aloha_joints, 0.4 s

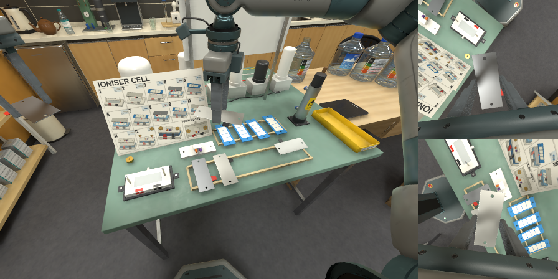R joints 118 28 -94 109 -64 91 15, 508 -89 1063, 0 -1 -100, 91 -43 0, 55. L joints 125 59 -98 102 -66 107 -81, 522 378 1118, 0 -1 -100, -80 60 0, 55. Torso joints 608. Base. Camera 135 -9 1335, 70 -9 -71, -13 -99 0
[2.186, 1.021, -1.706, 1.788, -1.158, 1.872, -1.407, 0.43, 2.059, 0.495, -1.645, 1.907, -1.115, 1.591, 0.267, 0.43, 0.608, 0.000, 0.000, 0.000]

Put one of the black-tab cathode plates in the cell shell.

[2.240, 1.136, -1.780, 1.671, -1.242, 1.936, -1.650, 0.34, 1.953, 0.259, -1.652, 1.883, -1.214, 1.479, 0.222, 0.34, 0.608, 0.000, 0.000, 0.000]
